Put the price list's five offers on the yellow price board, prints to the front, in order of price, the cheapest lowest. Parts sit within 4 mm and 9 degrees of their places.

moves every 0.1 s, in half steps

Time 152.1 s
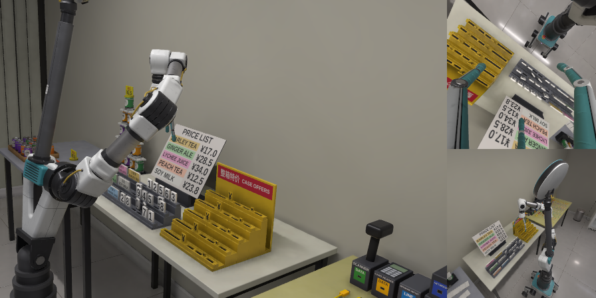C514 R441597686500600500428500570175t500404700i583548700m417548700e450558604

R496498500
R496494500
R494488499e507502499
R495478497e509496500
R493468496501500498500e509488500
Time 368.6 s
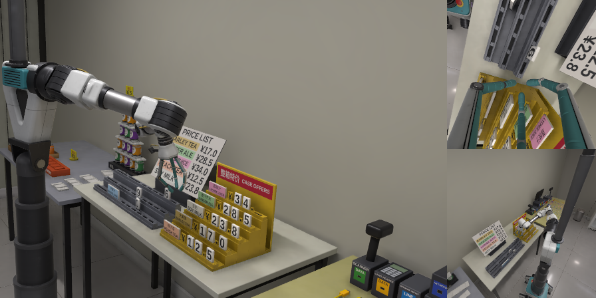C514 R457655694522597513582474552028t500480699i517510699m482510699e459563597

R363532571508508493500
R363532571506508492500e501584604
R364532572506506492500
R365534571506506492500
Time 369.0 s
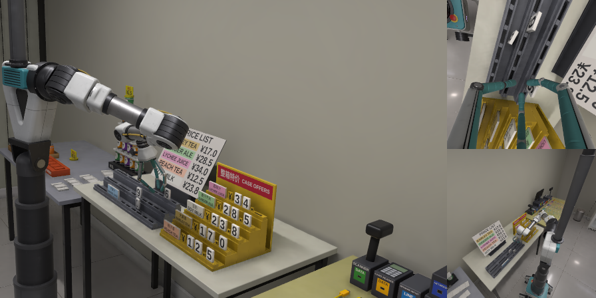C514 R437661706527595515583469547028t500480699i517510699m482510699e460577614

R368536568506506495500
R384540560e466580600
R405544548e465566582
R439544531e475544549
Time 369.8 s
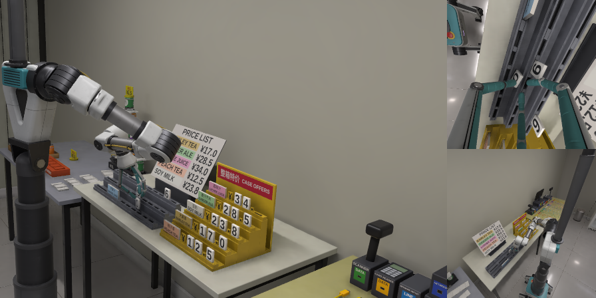C514 R417672716530594516583466545028t500480699i517510699m482510699e452595635

R497500500
hold
hold
R499506502
R498514503
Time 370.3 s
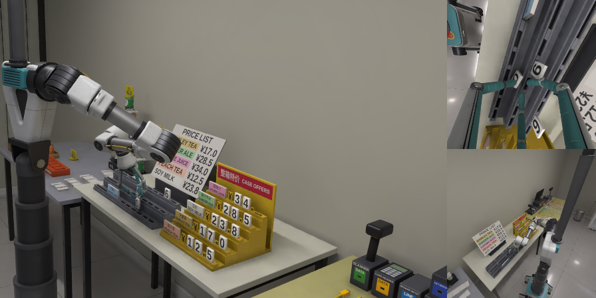C514 R417672717530594516583466545028t500480699i517510699m482510699e452595635

R498526503
R498532503t500502500i498499500m502499500
R497530500t500504500i496497500m504497500
R496522499
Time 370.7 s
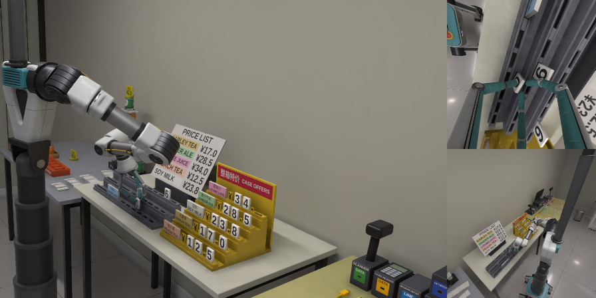C514 R417677717530594516583466545023t500482699i515509699m484509699e451597635

Rt500504500i496498500m504498500
R497504500t500504500i496498500m504498500
Rt500504500i496498500m504498500
Rt500504500i496497500m504498500
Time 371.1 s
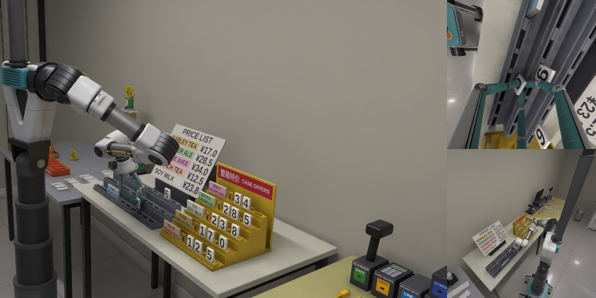C514 R417679717529594516583466545012t500487699i510506700m489507700e451598635

R497496500t500499500i495497500m504497500
R497492500i495497500m504497500
R498480499i500500499m505497500
R498462499m505497500
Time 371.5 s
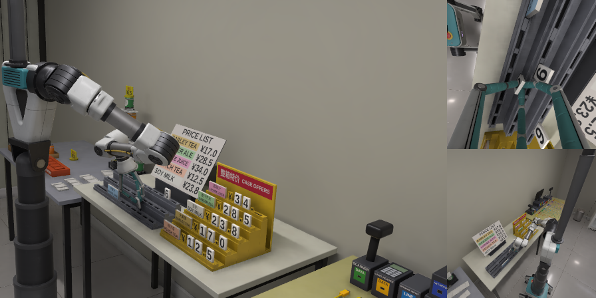C514 R417678717529594516583466545008t500485700i507504700m493504700e451597635

R498436499t500502500i497498499m502498499e516474502
R502412497t500506498i490494497m506496496e522462501
R521396486t500511496i486491495m511493494e532446481
R546388470t500511496i486491494m513492494e538430454
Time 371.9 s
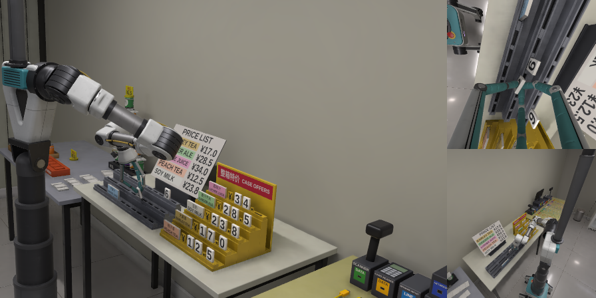C514 R419664716530594517583466545003t500486699i504503699m495503699e454593635

R575400451497500500500e543418414
R599420437496498502500e538406388
R613440428495496504500
R620452425495496506500
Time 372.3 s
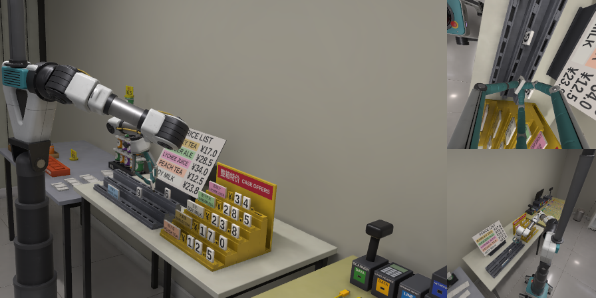C514 R434652706528595515583468546003t500486699i504503699m495503699e460579620

R624458424495494506500
R625462422495494506500
R627462423495494506500
R627462423495494506500
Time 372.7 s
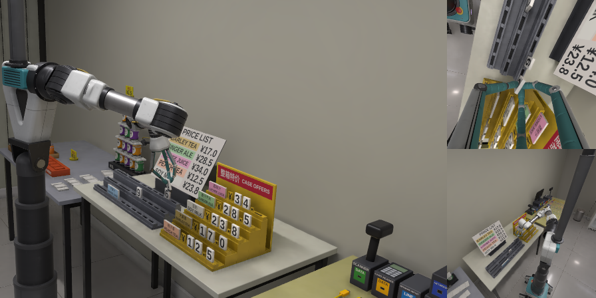C514 R454646694523596514582473550003t500486699i504503699m495503699e460565599

R626462425495494506500
R624464424495494506500
R625464422495494506500
R625462422495494506500
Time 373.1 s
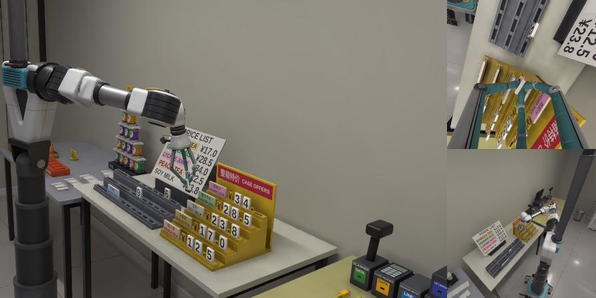C514 R474641682519597512582478553003t500486699i504503699m495503699e456554585

R625462422495494506500
R627462423495494506500
R625464422495494506500
R625464422495494506500
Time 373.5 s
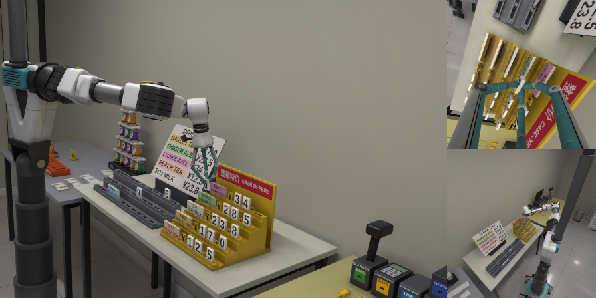C514 R495636670515598510581482557003t500486699i504503699m495503699e452548578

R625464422495494506500
R625464422494494505500
R625462422495494506500
R624464424495494506500
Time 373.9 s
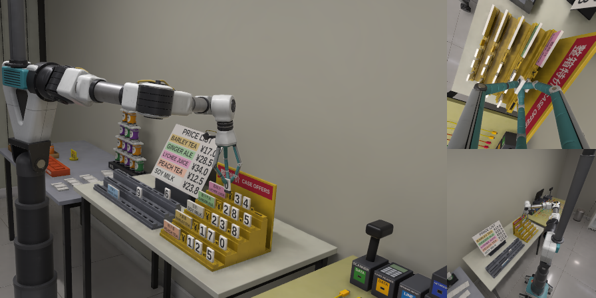C514 R515631657511599507579487560003t500486699i504503699m495503699e452547578

R624466424495494506500
R621472424496494505500
R618492424e528522552
R608518431496496502500e531524561
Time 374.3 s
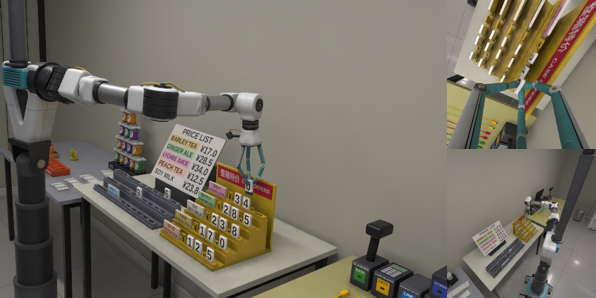C514 R535628645507600506578491562003t500486699i504503699m495503699e455549583

R577548448497498500500e526526555
R546568470e517522541
R519566485
R503550492
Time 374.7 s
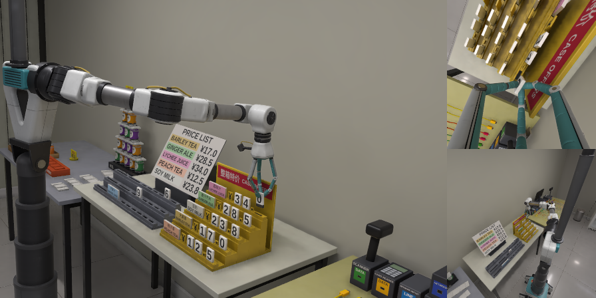C514 R543638640506600505577492563003t500486699i504503699m495503699e458552590

R498528496
R496514499
hold
hold
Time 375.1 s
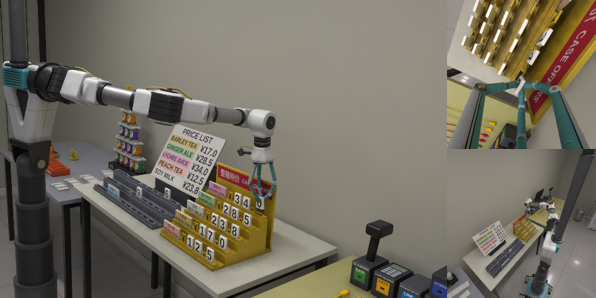C514 R544641640507600505577492563003t500486699i504503699m495503699e458553590

hold
R494496501
R496496499502500501500
R496500499506496505500
R497504498510494510500
R497508498511494511500
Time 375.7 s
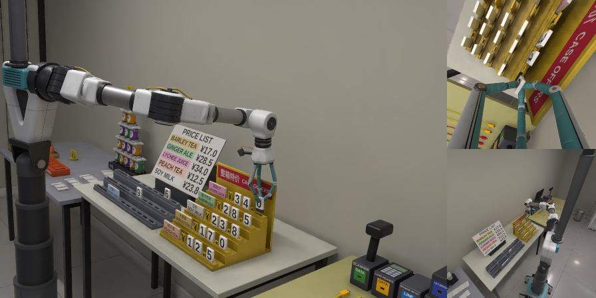C514 R543641640505600507577492563003t500486699i504503699m495503699e458553591

R500510497511494511500
R498510499
R497510498505498506500
R496512499
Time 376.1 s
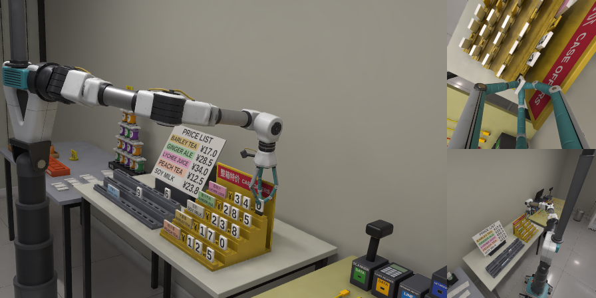C514 R543644640499599513576492565003t500486699i504503699m495503699e459554594

R496514499
R496514499500500500500
R496514499
R494512498
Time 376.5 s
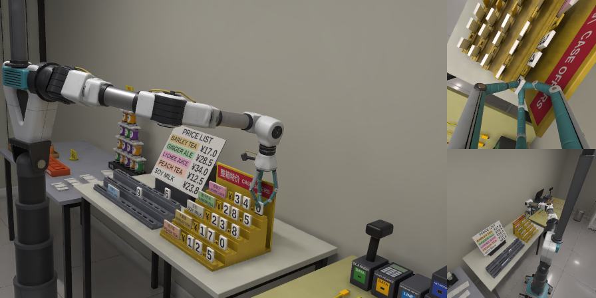C514 R543646640498599513575493565003t500486699i504503699m495503699e460556595

R496510499
R496506499
hold
hold
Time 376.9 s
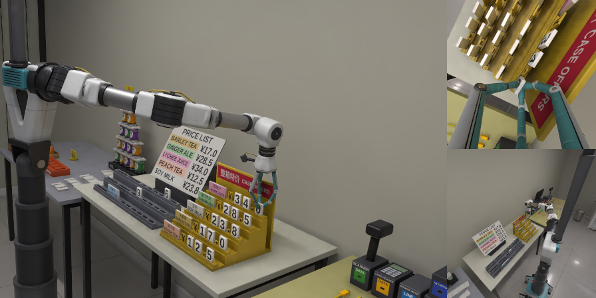C514 R543648640498599513576493565003t500487699i504503699m496503699e460556595

Rt500507498i491494496m509494496
R496502499t500502500i497498499m503498499
R496500499t500499500i501500500m499500500
Rt500499500i501500500m499501500
R496496502t500498500i501501500m498501500
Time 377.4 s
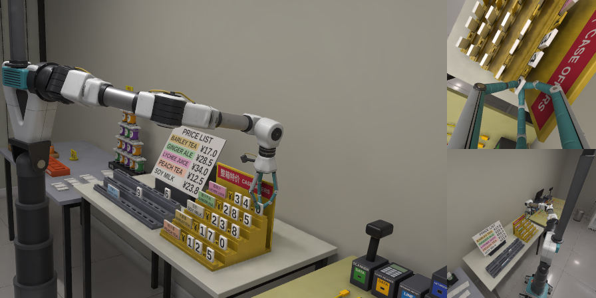C514 R543648640498599513576493565007t500485699i505504699m494504699e460556595

R494490501t500498500i502501500m498501500
R494476501t500494500i507503500m494503500
R492458497501500498500t500493500i511505500m490506500
R486434492t500496500
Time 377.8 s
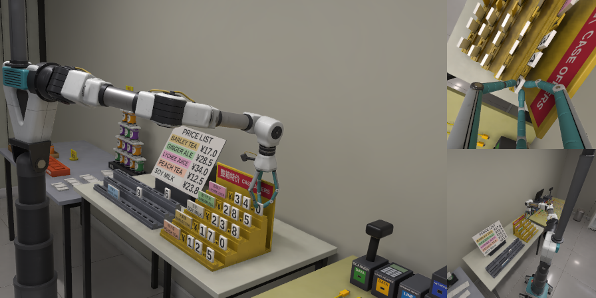C514 R543646640498599513575493565021t500479699i512507699m488507699e460555594

R475416481t500500501m495503500
R451414462t500502500
R430424444t500502500
R419442438
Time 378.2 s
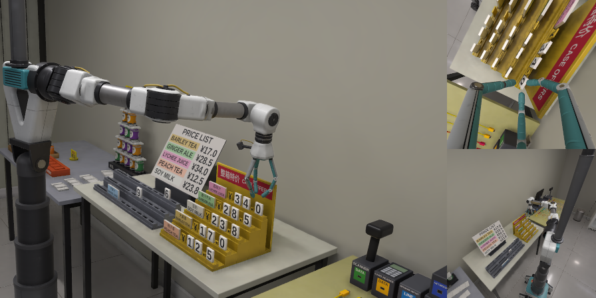C514 R538634635499599513575492565028t500479699i517510699m483510699e455549584

R421462439
R435476453
R453486466
R472492481
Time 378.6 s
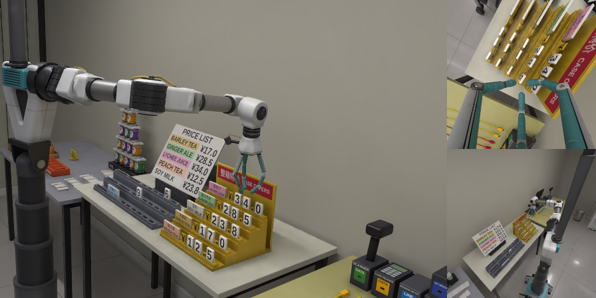C514 R527629627499599514575492565027t500480699i517510699m483510699e448543571

hold
R491496496
hold
hold
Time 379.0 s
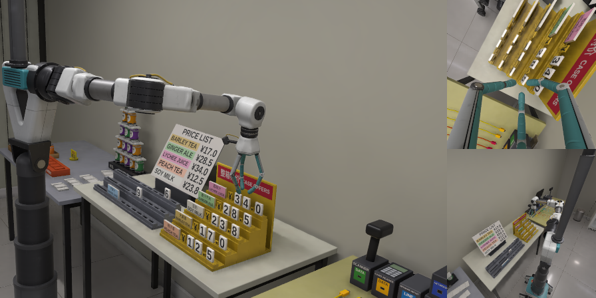C514 R526629626499599514575492565027t500480699i517510699m483510699e447542570

hold
hold
hold
hold
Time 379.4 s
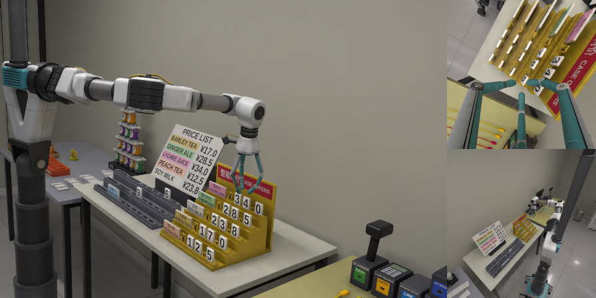C514 R526629625498599514575492565027t500480699i517510699m483510699e447542570

hold
hold
hold
hold
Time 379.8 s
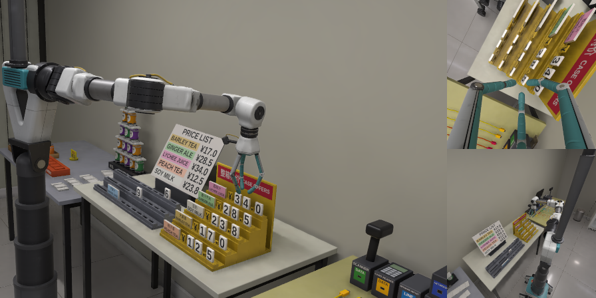C514 R526629625498599514575492565027t500480699i517510699m483510699e447542570

done
